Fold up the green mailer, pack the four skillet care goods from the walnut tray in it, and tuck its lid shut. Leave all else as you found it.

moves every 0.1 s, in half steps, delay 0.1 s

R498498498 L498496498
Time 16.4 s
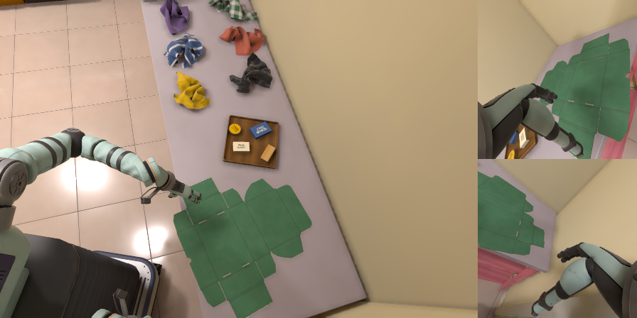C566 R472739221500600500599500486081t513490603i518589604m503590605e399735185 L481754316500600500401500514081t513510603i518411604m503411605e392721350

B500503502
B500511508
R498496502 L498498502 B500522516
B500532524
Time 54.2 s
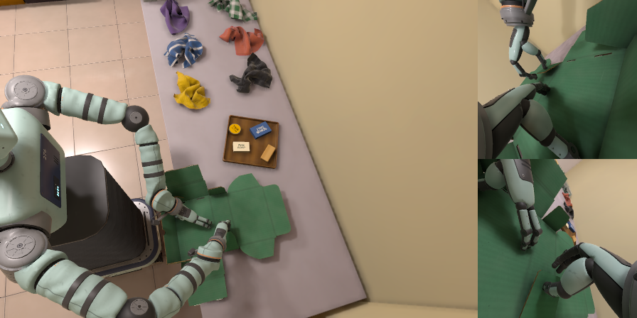C566 R519780291525597505521489597027t513519604i517559605m503558605e463693227 L488795304517598495406518528081t513531589i518390590m504389590e437720375

R507476456490470521500t500503500i500496500m500495500
R510482459492470521500t500503500i500496500m500495500
R512488465492474521500t500503500i500496500m500495500
R509494473492478521500t500504500i500496500m500495500
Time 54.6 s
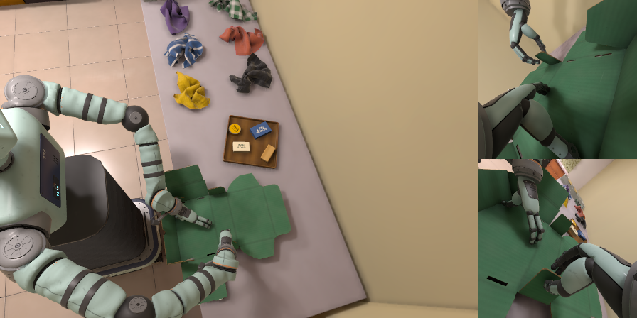C566 R520774281510599502502497600018t513522604i517554605m503552605e464692229 L488795304517598495406518528081t513531589i518390590m503389590e437720375

R506498479494480519500t500504500i500496500m500495500
R504498484497486514500t500504500i500495500m500495500
R501498490499492510500t500504500i500495500m500495500 Lt500496503
R501498494499494506500t500504500i500495500m500496500
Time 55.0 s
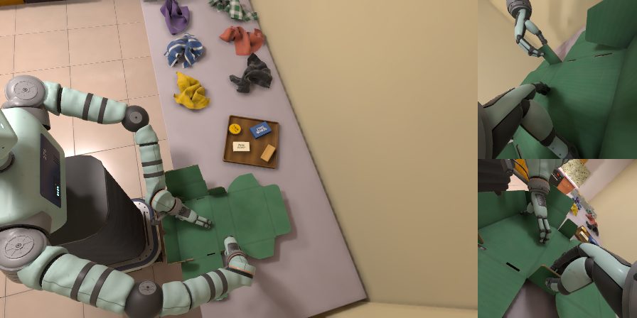C566 R521774276496600499487501599008t513526604i517549605m503546605e467696237 L488795304517598495406518528081t513531589i518390590m504389590e437720375

Rt500504500i500495500
Rt500502500i500498500m500498499
Rt500508497i500495497m500496497 Lm500501501
Rt501514495i500492496m500494497
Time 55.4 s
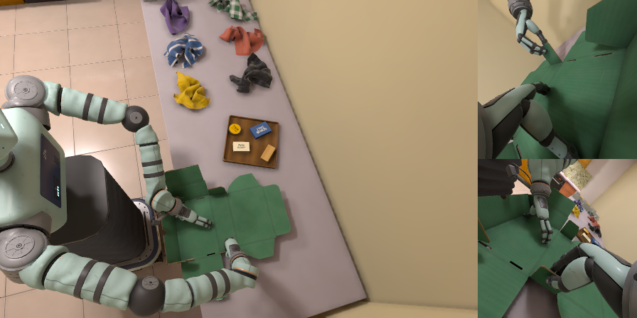C566 R522774275494600499484500599002t513529605i517544606m503543606e468698239 L488795304517598495406518528081t513531588i518390590m504389590e437720375

Rt502516494i500492496m501493497
Rm501492496 Lt501496504
Rt502515494
Lm499501501
Ri498493497 Le483544512
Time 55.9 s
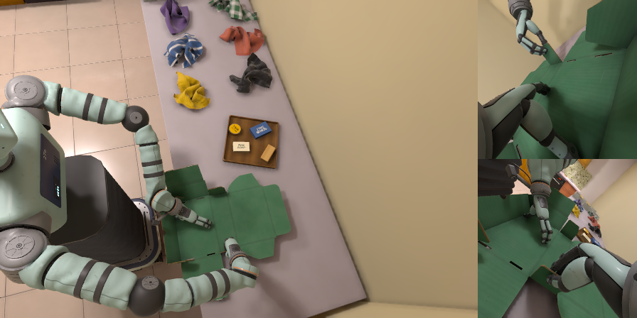C566 R522774275494600498484501599000t513531604i519541604m503543606e468698239 L488795304518598495406519528081t513531588i518390590m504389591e437720375

L500508502e467574523
Le458584518
Le453584511
R498496500 Lt501496505m500502501e449580503
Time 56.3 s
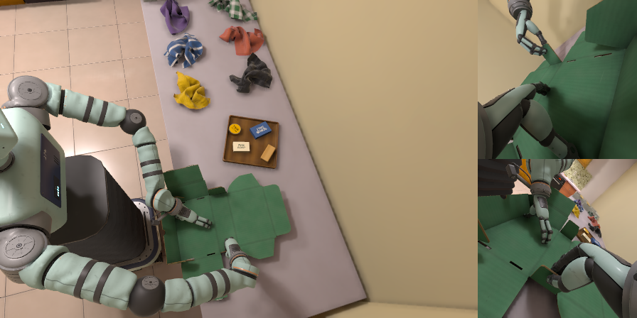C566 R522774275494600498484501599000t513531604i517541604m503543606e468698239 L488795304518598495406518528081t513531589i518390590m503389591e432731378

L502502504e464554500
L501496506
R498500502 L504490504499500494500
R498504504 L504482504t500496503m500499500
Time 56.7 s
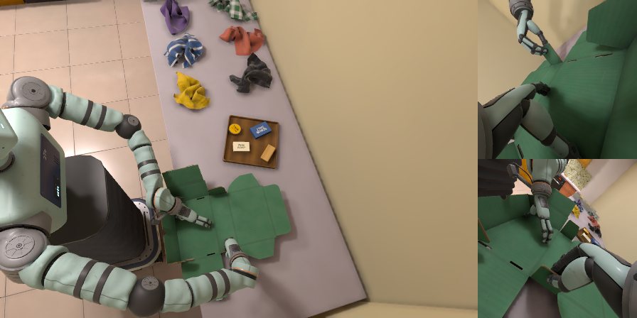C566 R522774275494600499484500599000t513531604i517541604m503543606e468698239 L488794304518598495406519528081t514531591i518390590m503391592e426741379

R498508504 L502474504498502496500t499497501
R498508504 L500466502t499499500m500499499
R496506504 L502476498502516502500t499502498
R496506502 L507494495507534509500t500503497
